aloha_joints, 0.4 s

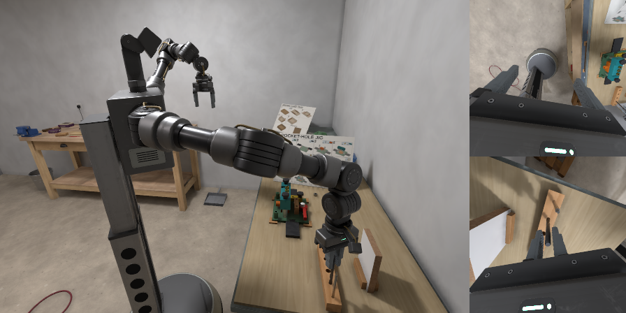R joints 88 57 -115 61 -65 12 8, 520 -602 127, 0 -1 -100, -100 2 0, 18. L joints 149 41 -112 133 -73 44 -144, 359 260 488, 1 0 -100, 57 -82 0, 110. Torso joints 887. Base. Camera 99 -1005 691, 29 88 -37, 94 -33 -5
[2.601, 0.709, -1.951, 2.327, -1.274, 0.767, -2.522, 1.00, 1.533, 0.987, -2.016, 1.059, -1.134, 0.202, 0.147, 0.16, 0.887, 0.000, 0.000, 0.000]

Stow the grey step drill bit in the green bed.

[2.601, 0.709, -1.951, 2.327, -1.274, 0.767, -2.522, 1.00, 1.545, 0.988, -2.016, 1.062, -1.146, 0.202, 0.145, 0.00, 0.887, 0.000, 0.000, 0.000]
